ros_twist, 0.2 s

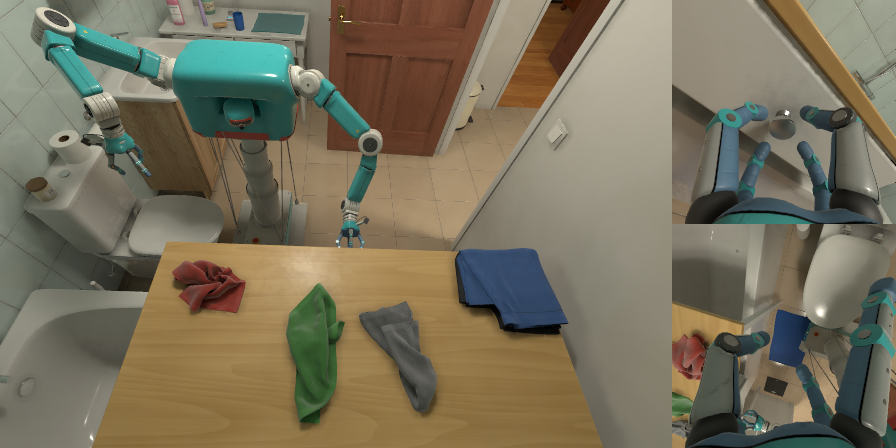R 399 -303 1057, 17 -1 -99, -86 49 -15, 45, tips 0 -29 123, 96 0 109, 0 29 124, -95 0 110. L 504 463 749, 100 0 -5, 5 -1 100, 50, tips 0 32 123, 32 0 123, 0 -32 123, -31 0 123. Base. Camera 1158 375 1881, -57 2 -82, -3 100 4

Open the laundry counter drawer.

right_twist: {linear: {x: 0.000, y: 0.000, z: 0.000}, angular: {x: 0.00, y: 0.00, z: 0.00}}
right_gripper: {position: 0.045}
right_thumb: {thumb_x: 0.000, thumb_y: 0.000, thumb_z: 0.000}
right_index: {index_x: 0.000, index_y: 0.000, index_z: 0.000}
right_middle: {middle_x: 0.000, middle_y: 0.000, middle_z: 0.000}
right_ring: {ring_x: 0.000, ring_y: 0.000, ring_z: 0.000}
left_twist: {linear: {x: 0.025, y: 0.001, z: -0.003}, angular: {x: 0.00, y: 0.00, z: 0.00}}
left_gripper: {position: 0.050}
left_thumb: {thumb_x: 0.000, thumb_y: 0.000, thumb_z: 0.000}
left_index: {index_x: 0.000, index_y: 0.000, index_z: 0.000}
left_middle: {middle_x: 0.000, middle_y: 0.000, middle_z: 0.000}
left_ring: {ring_x: 0.000, ring_y: 0.000, ring_z: 0.000}
cmd_vel: {linear: {x: 0.000, y: 0.000}, angular: {z: 0.00}}
